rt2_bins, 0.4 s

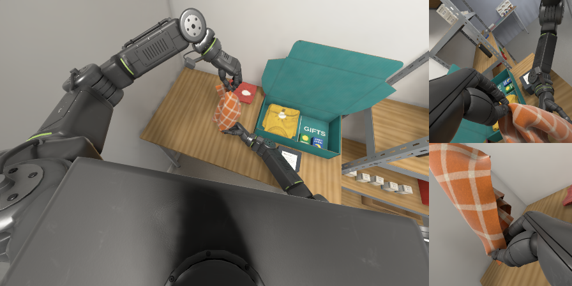R 436 25 1001, -25 97 1, 97 25 1, 0, tips 11 36 104, 19 41 105, 5 41 106, -10 38 102, -23 40 92. L 490 24 1200, -3 -15 -99, 7 99 -15, 0, tips 12 -38 102, 17 -47 105, 3 -46 104, -11 -41 102, -23 -43 92. Base. Camera 113 11 1575, 40 7 -91, 18 -98 0

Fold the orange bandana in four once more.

0 133 115 131 103 116 146 255 128 128 128 128 128 128 128 128 128 128 128 128 128 128 128 135 142 123 122 141 137 255 128 128 128 128 128 128 128 128 128 128 128 128 128 128 128 128 128 128
